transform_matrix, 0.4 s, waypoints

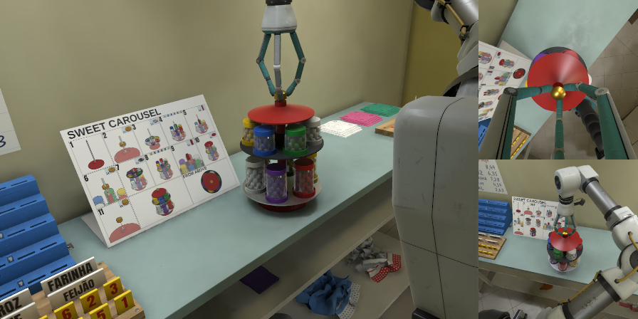R 542 -224 304, 0 0 -100, -100 -10 0, 27, tips 0 -20 199, 18 8 199, -16 12 200. Base. Camera -68 427 527, 70 -58 -41, -66 -75 -6
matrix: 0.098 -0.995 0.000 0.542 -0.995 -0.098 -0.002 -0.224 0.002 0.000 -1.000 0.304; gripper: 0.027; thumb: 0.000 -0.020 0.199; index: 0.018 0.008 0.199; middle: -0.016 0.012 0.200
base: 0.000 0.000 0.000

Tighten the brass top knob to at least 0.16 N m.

matrix: -0.808 -0.589 -0.001 0.541 -0.589 0.808 -0.004 -0.225 0.004 -0.003 -1.000 0.304; gripper: 0.011; thumb: 0.000 -0.005 0.194; index: -0.006 0.004 0.191; middle: 0.001 -0.006 0.191
